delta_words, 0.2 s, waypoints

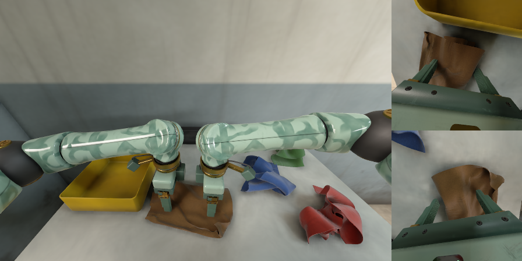R 46 380 236, 0 100 0, -8 0 -100, 88. L -75 379 249, 0 100 0, 8 0 100, 88. Base. Head 0 32. Camera 1243, 0 52 85, 100 0 0

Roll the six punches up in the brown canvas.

R down 8 away 1 tipaway 0 L down 8 away 1 tipaway 0 E499500
